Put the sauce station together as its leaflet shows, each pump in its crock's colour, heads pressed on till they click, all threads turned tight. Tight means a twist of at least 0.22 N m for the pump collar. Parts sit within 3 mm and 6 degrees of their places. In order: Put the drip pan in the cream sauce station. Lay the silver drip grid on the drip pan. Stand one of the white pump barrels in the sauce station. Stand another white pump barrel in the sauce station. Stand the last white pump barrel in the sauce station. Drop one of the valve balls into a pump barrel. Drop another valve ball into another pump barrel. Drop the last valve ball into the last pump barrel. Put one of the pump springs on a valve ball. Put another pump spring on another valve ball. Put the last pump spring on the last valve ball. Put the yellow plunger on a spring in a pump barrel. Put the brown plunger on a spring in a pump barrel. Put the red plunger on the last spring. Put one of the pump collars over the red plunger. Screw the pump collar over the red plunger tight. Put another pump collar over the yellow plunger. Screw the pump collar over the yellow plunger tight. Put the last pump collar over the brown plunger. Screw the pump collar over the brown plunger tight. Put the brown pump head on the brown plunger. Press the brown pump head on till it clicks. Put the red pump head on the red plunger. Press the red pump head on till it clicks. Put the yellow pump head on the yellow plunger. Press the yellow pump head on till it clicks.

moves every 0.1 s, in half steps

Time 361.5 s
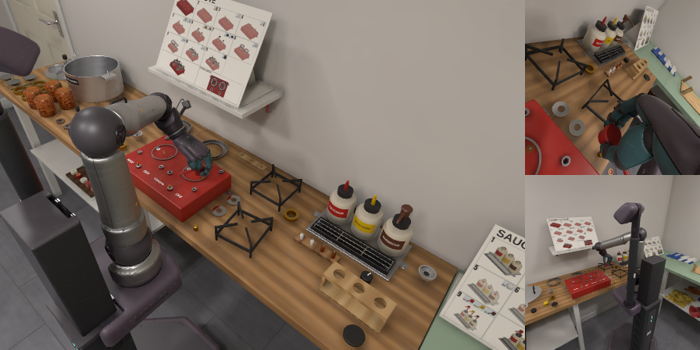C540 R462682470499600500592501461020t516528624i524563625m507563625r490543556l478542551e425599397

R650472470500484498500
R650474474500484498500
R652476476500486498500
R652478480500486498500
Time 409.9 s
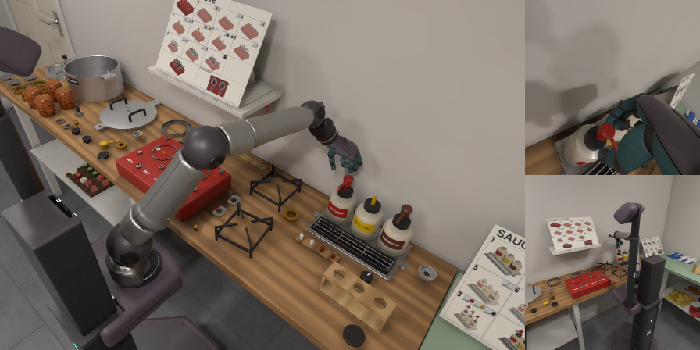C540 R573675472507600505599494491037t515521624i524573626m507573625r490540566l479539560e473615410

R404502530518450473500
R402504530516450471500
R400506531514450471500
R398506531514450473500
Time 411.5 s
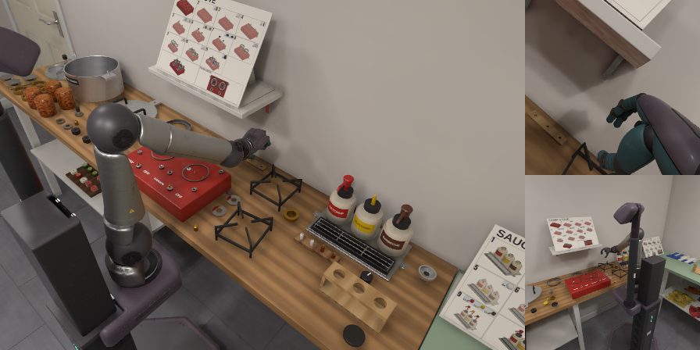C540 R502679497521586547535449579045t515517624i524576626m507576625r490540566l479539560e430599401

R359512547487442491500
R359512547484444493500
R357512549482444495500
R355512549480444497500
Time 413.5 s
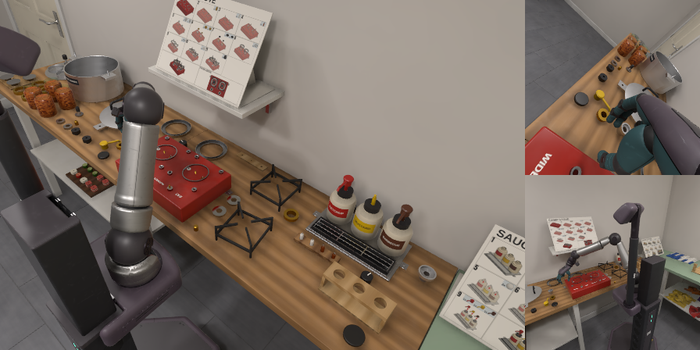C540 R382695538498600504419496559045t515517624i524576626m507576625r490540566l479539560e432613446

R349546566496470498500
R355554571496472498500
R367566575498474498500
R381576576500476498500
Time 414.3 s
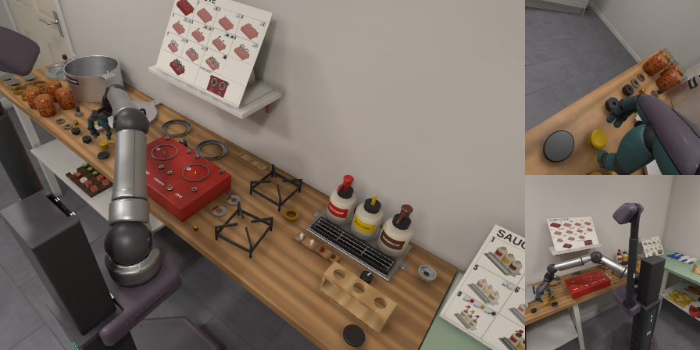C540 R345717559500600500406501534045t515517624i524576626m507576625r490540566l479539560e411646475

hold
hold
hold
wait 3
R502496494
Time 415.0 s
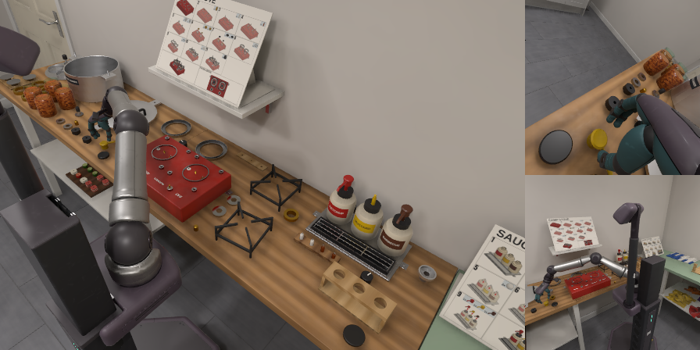C540 R344718560500600500406500534045t515517624i524576626m507576625r490540566l479539560e410648476

hold
hold
hold
hold
R500510496
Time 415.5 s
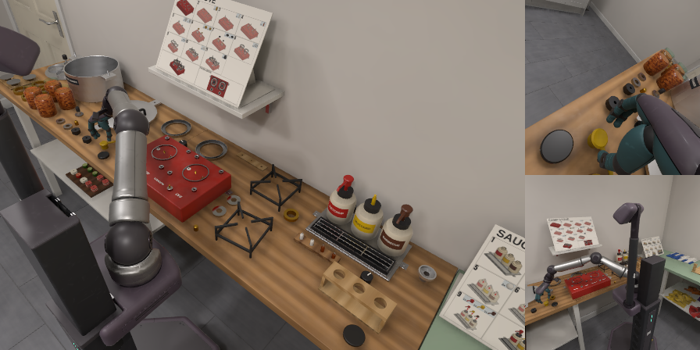C540 R345718560500600500406500534045t515517624i524576626m507576625r490540566l479539560e411647476

R498524494
R499538492
R498544494
R500540494
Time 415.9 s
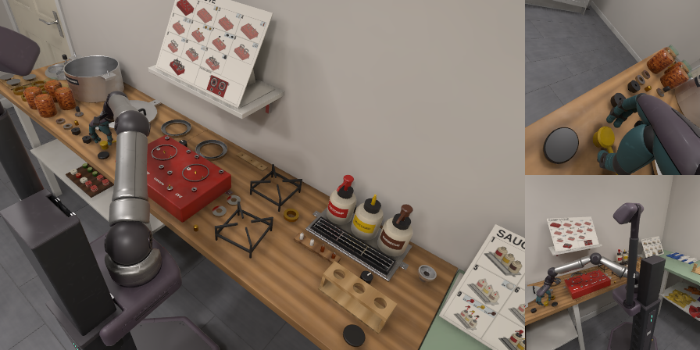C540 R344724559500600500406500534045t515517624i524576626m507576625r490540566l479539560e411649477

R500530496t500505500i500494500m500495500
R500516496
Rt500505500i500494500m500495500
Rt500504500i500494500m500495500
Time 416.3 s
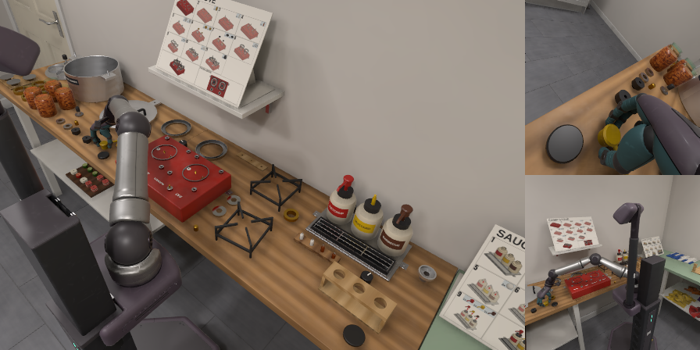C540 R344727559500600500406500534034t515522624i524570626m507571625r490540566l479539560e411650477

Rt500503500i500494500m500495500
Rt500503500i500494500m500495500
Rt500503500i500494500m500495500
Rt500504500i500494500m500495500
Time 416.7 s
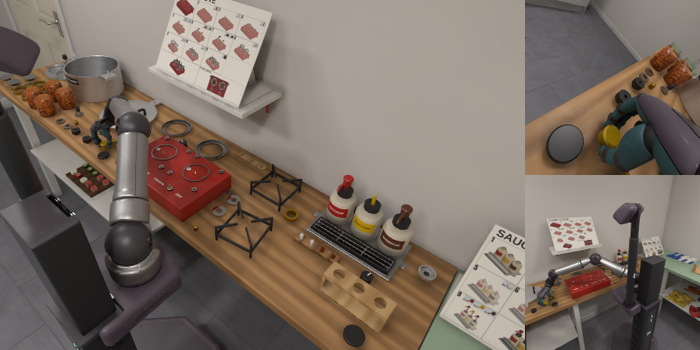C540 R344727559500600500406500534025t515524624i524564626m507565626r490540566l479539560e411650477

Rt500499500i500499500m500495500
Rm500494500
Rt501506499i499495499m500498499
Rt501516496i499491497m499496497r500501498l500500497
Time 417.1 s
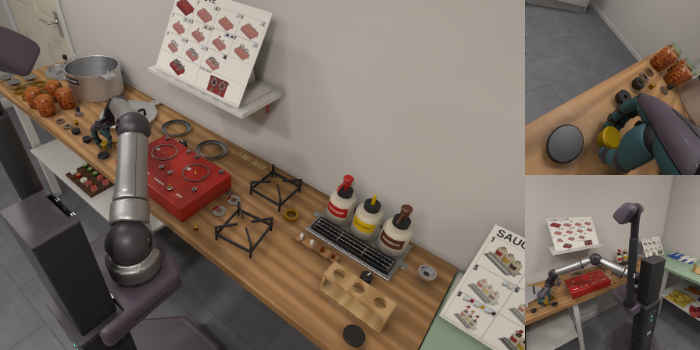C540 R344727559500600500406500534025t515523624i524562626m507561626r490540566l479539560e411650477

Rt501514497i499493498m499498498r500500497l501500497
Rt501514497i499492498m500496498
Rt502515497i498491498m500494498r500500497l501501497
R500496498t502516496i498490497r500500497
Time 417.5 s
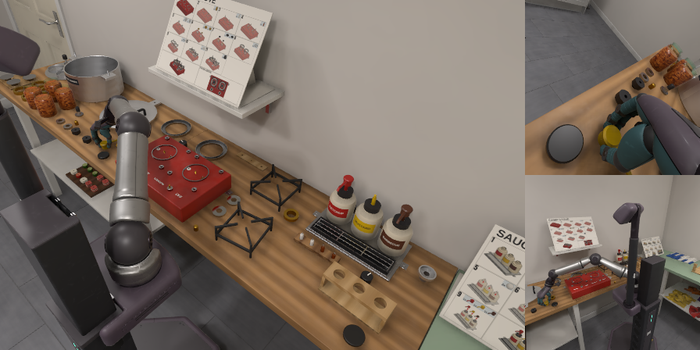C540 R344727559500600500406500534021t515526624i524561626m506562625r490540562l479540556e411650477

R500484498
R500468498r500500497l500500498
R500440496l500500498
R500416496
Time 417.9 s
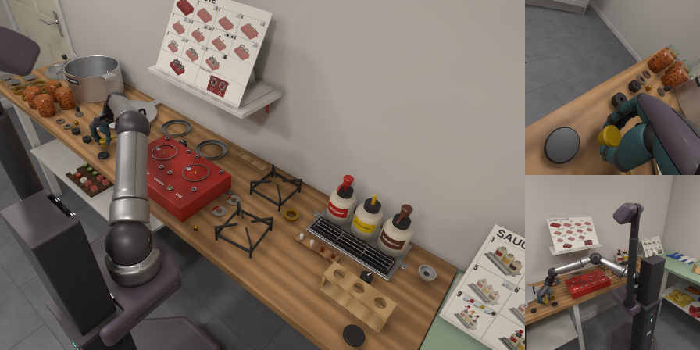C540 R344722559500600500406500534021t515526624i524561626m506562625r490540559l479540553e411649477

R500396496r500501498l500501498
R500392496
R500408496
R500434496r499501499l500501499
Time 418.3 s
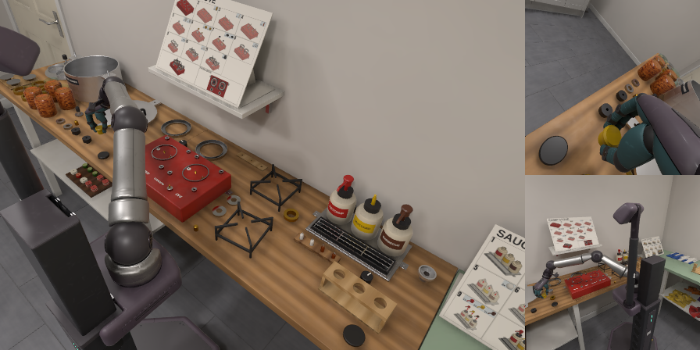C540 R344708559500600501406500534021t515526624i524561626m506562625r491541557l479541552e410644474

R502462498
hold
Rr500501499
R500496496
hold
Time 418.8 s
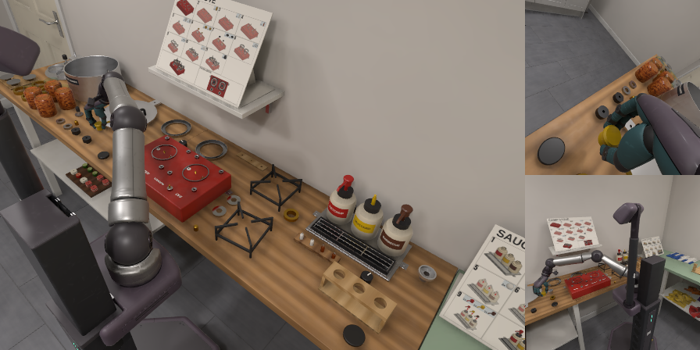C540 R344703559500600500406500534021t515526624i524561626m506562625r490542556l478542551e410643473

hold
hold
R519486481500508500500
R541474463500516500500
R574464441500528500500
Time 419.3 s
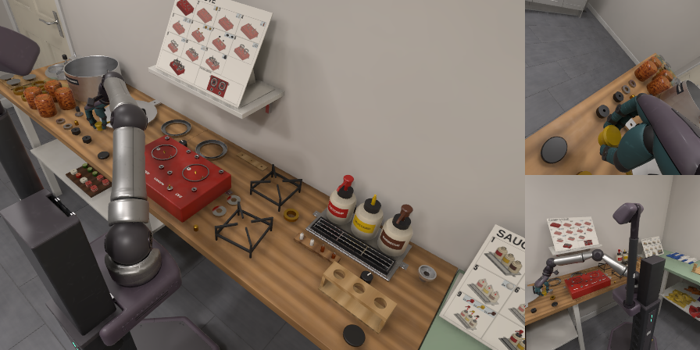C540 R346702557500600500407500537021t515526624i524561626m506562625r490542556l478542551e412639471

R599464424500536500500
R618468418500542500500
R626470416500544500500t502518495i498489496m500493497r500501500
R630472416500544500500t502520494i498488495e544406383
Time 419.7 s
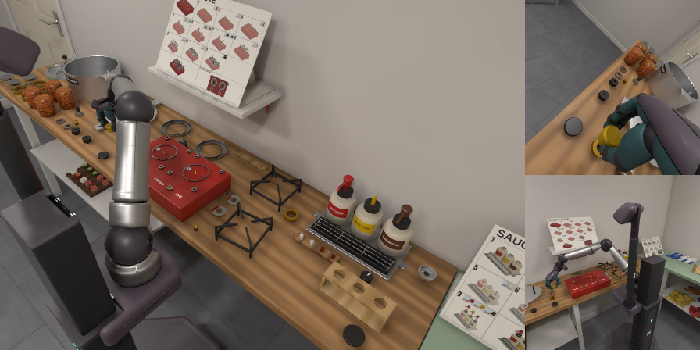C540 R363696546500600501417499555021t515526624i524561626m506562625r490542556l478542551e423620456

R634474419498544500500t503522493i498487495m500491496e532418382
R635476421498544500500
R635476423498544500500
R635476425500544500500
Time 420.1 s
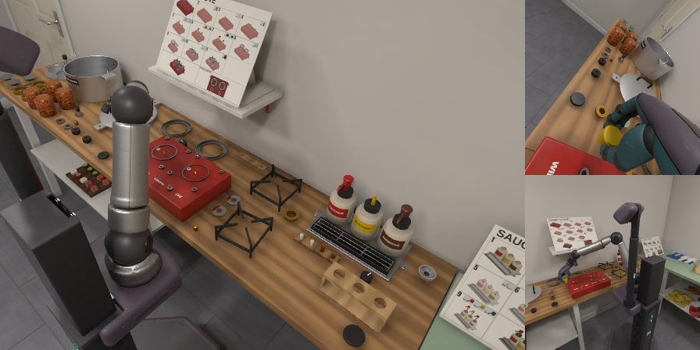C540 R384693534499600500433499574020t515527624i524561625m507562625r490543556l478542551e428608437

R635476425500544500500
R637478427500544500500
R637478427498544498500
R637478429498544498500t503520494m499492497
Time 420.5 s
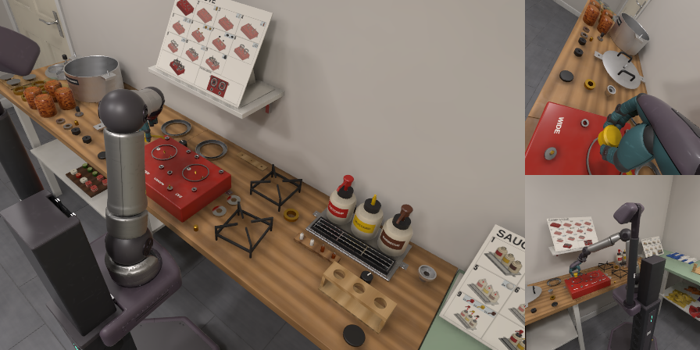C540 R406689523499600501452499588020t515527624i524561625m507562625r490543556l478542551e429602420

R637478429498544498500t502517495i498489496m499494497
R639480431500544500500t503520494i497488496m499492497
R641480431500544500500t503521494i497487496
R641480433500544500500t503522493i497487495
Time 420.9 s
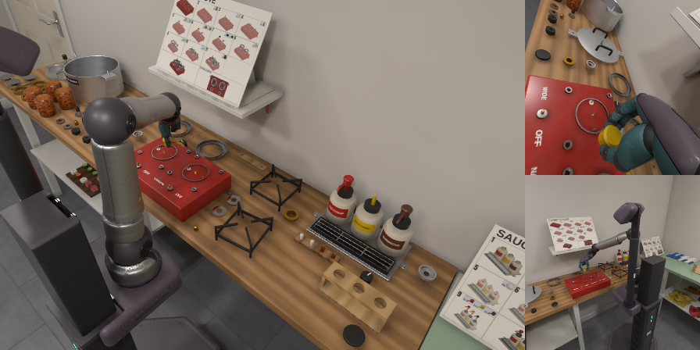C540 R425686514500600500472499596020t515527624i524561626m506562625r490543556l478542551e426599407

R641480433498544500500i498486495
R641480435498544500500
R641482435500544500500
R641482435500544498500
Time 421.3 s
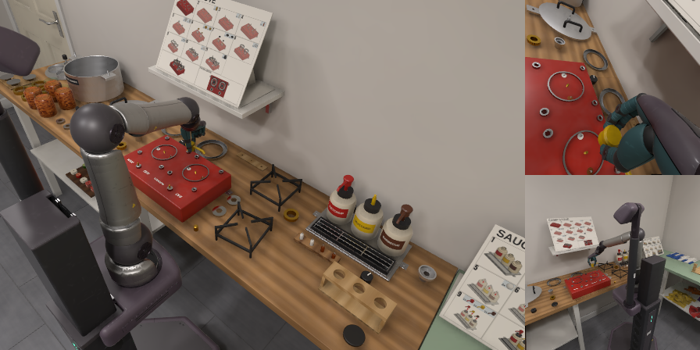C540 R449683503499600500498500600020t515527624i524561626m506562625r490543556l478542551e423599399

R643482435500544498500
R642482437500544498500
R642482439500544500500
R642484439500544500500
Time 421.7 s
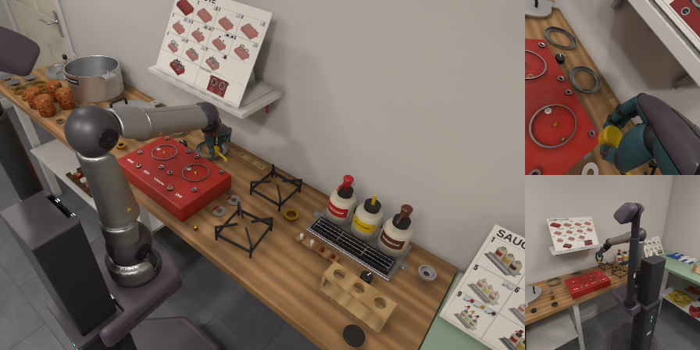C540 R469681495500600501519499598020t515527624i524561626m506562625r490543556l478542551e422599397

R642484439498544500500
R644484439498544500500
R644484441498544500500
R644484441500544498500
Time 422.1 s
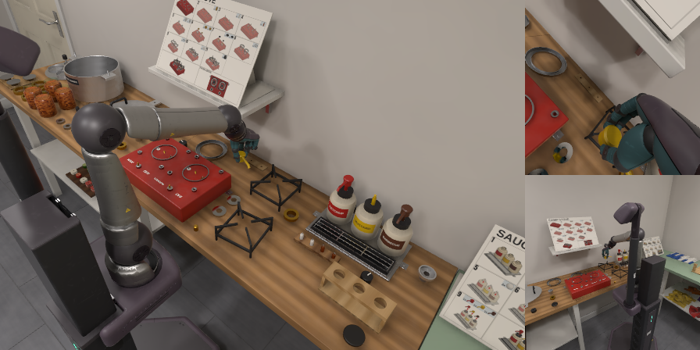C540 R494678485499600500545500589020t515527624i524561626m506562625r490543556l478542551e425599401

R644484443500544498500
R644484443500544498500
R646486445500544498500
R646486445500544500500
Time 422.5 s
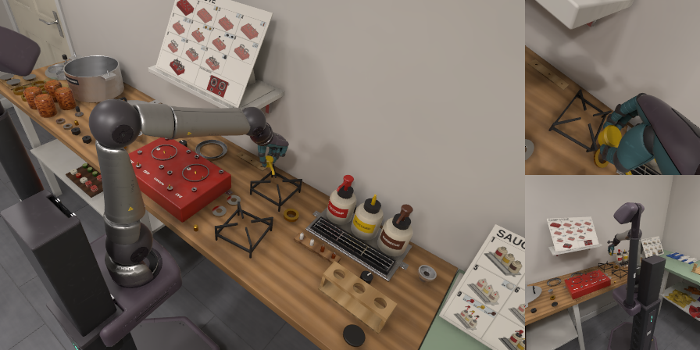C540 R517676477500600500565500576020t515527624i524561626m506562625r490543556l478542551e431600406

R646486447500544500500
R646486447500544500500
R646488447500546498500
R646488449500546498500
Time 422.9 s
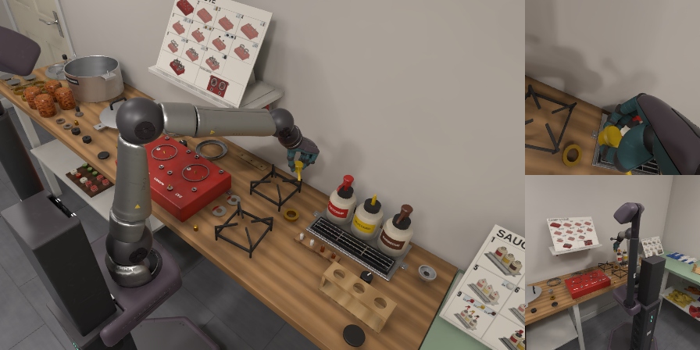C540 R541674469499600500581501558020t515527624i524561626m506562625r490543556l478542551e442602414

R645488451500544498500
R645488451500544498500
R645490453500544498500
R647492456500544498500
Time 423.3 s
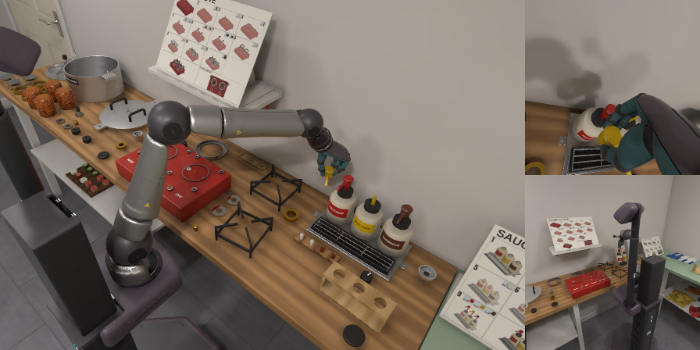C540 R561672463499600500592500540020t515527624i524561626m506562625r490543556l478542551e456609422

R647494458500544498500
R647496462500544500500
R643498465500542500500
R622504474500536500500
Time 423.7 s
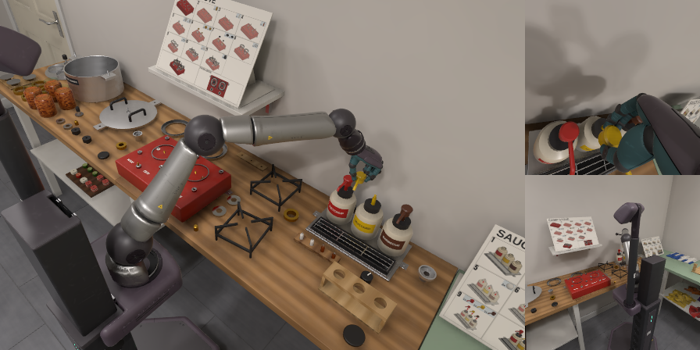C540 R587672456499600500599501514020t515527624i524561626m506562625r490543556l478542551e474622429

R595510482500530498500
R557508490
R526504496
hold
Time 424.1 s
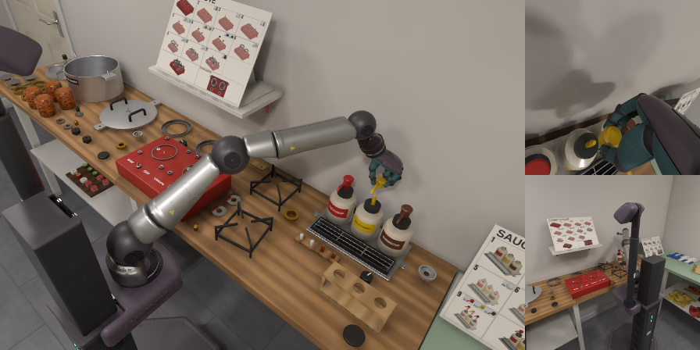C540 R600673454499600500600501501020t515527624i524561626m506562625r490543556l478542551e487635429

hold
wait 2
R498498500
R498500500500502500500
R496508500504506498500
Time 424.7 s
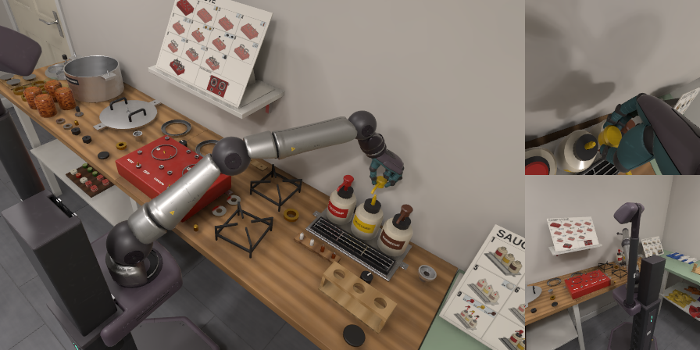C540 R600673454500600501600500501020t515527624i524561626m506562625r490543556l478542551e487636429

R494520498508510497500
R492534497508510495500
R494540498
R494538500
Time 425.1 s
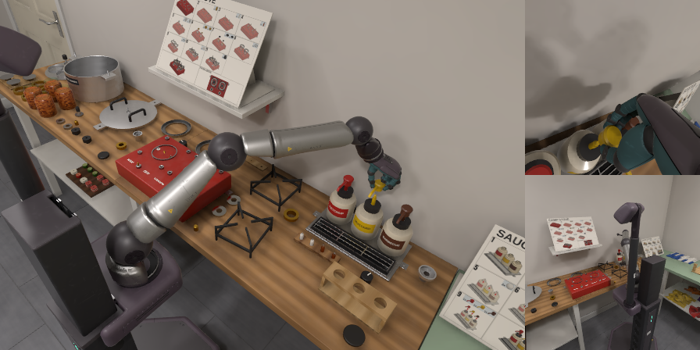C540 R600678454502600504600498496020t515527624i524561626m506562625r490543556l478542551e484633431

R496530500
R498518498500500500500
R498510498
hold
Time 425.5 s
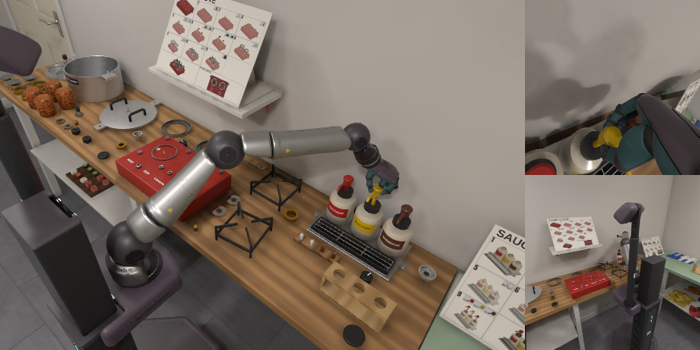C540 R600682454502600504600498495020t515527624i524561626m506562625r490543556l478542551e484633431

Rt502522493i497485494
hold
hold
hold
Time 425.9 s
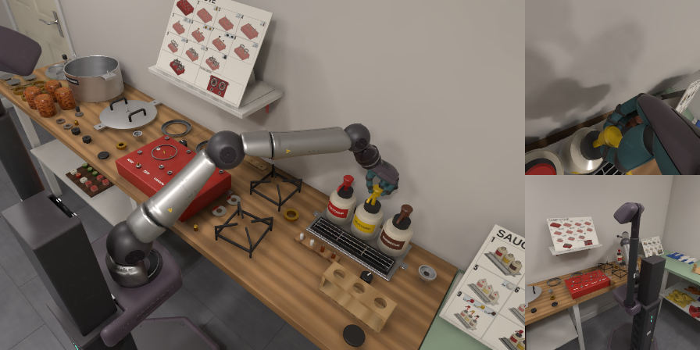C540 R600682454502600504600498495020t514527624i524560625m506562625r490543556l478542551e484633431

R496498500
R496498502
R494498502
hold
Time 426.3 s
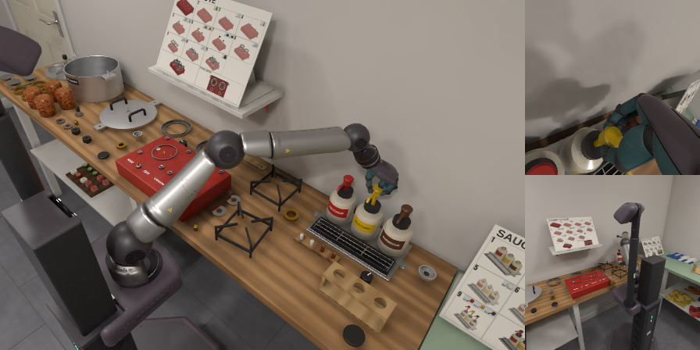C540 R599682454502600504600498495020t514527624i524560625m506562625r490543556l478542551e484633432

hold
hold
R500500498
R500504496
R500506496
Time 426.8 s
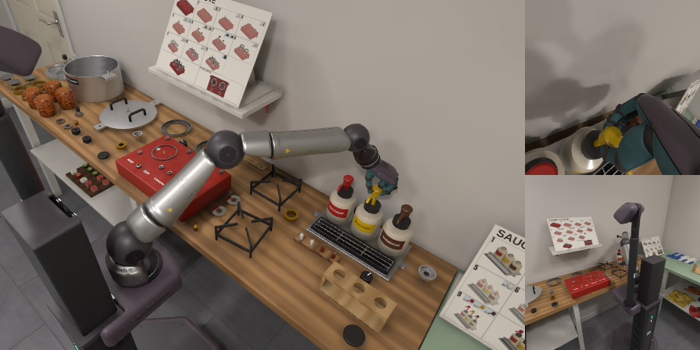C540 R599683454502600504600498495020t514527624i524560625m506562625r490543556l478542551e484633432

R498508498
R498508498
R498510500
R498510500
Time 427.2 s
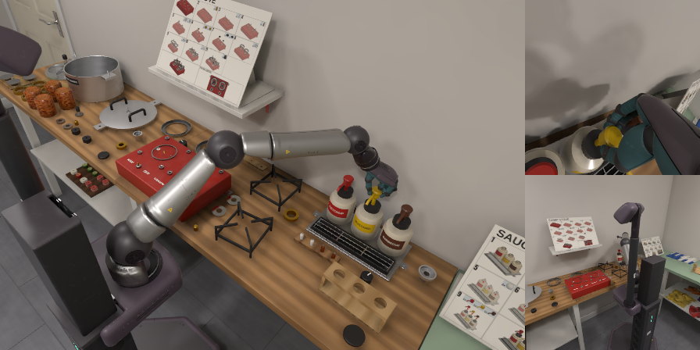C540 R600684454502600504600498495020t514527624i524560625m506562625r490543556l478542551e484633432

R498510498
hold
R498508498
hold
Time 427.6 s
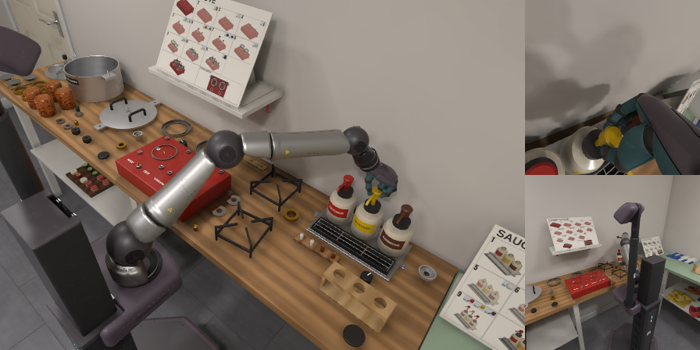C540 R600685454502600505600498496020t514527624i524560625m506562625r490543556l478542551e484633432

hold
R498510498t504528490i497483493m500490496
R498514498t505529490i497482493m500489496
R498518498t505530489
R498520498
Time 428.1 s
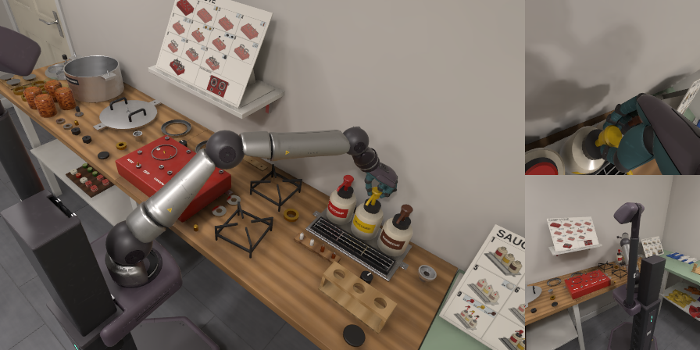C540 R600685454503600505600498496019t514527624i525560625m506561625r490543556l478542551e484633432

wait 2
R498512498
R498506498
R498504498
R498502498
Ri495482492m499489495
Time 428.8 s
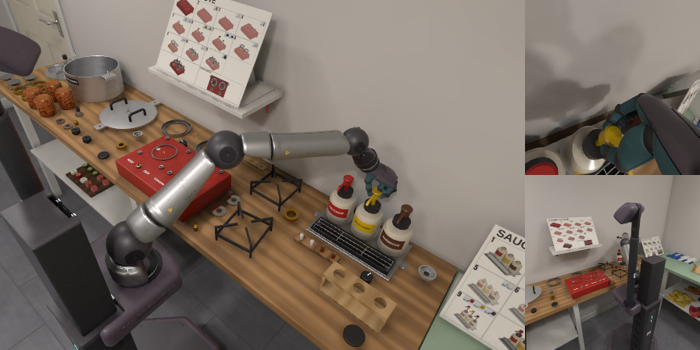C540 R600685454502600504600498496019t514527624i525560625m507562625r490543556l478542551e484633432

hold
hold
hold
Rt504523493i499486495m500492497
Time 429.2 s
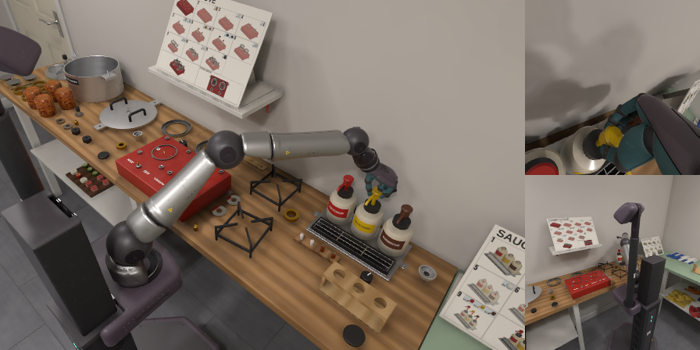C540 R600685454502600505600498496020t515527624i523561625m506562625r490543556l478542551e484633432

R496500496t501508498i500495498m500497499
Rt500499500i500501500m500501500
Rt499497500i499503500m500503500
Rt499495500i499505500m500505500
R498496498t500490500i500514500m500513500r500498503l501498502
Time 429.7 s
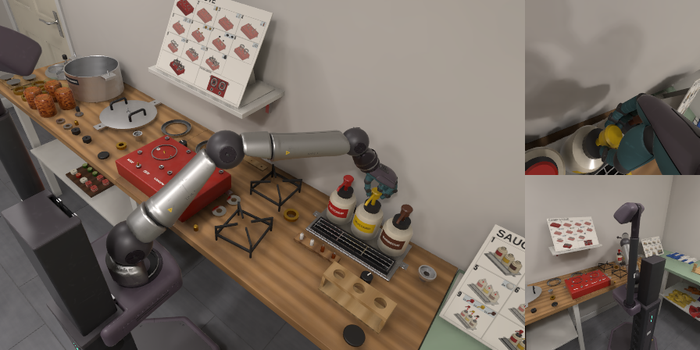C540 R599686453502600504600498495028t514523624i523565626m506566625r490543556l478542551e484633432

R498480500496500502500t501493500i500515499m500511500r500499503l501497503
R500462500492500503500t501497500i501509499m500507500r500498507l500498506
R500454500492500503500i501501500l500499503
R498458500r500499503l500500502
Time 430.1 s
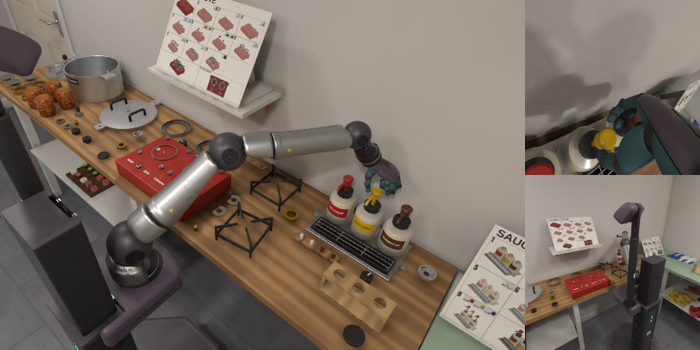C540 R600681453500600501600500496043t515518624i524576625m506575625r490541563l478539556e485634432

R498470500r500500502l500500502
Rt500505500i500495500m501495500r500500503l501500504
Rt500504500i500495500
Rt500504500i500494500m500495500
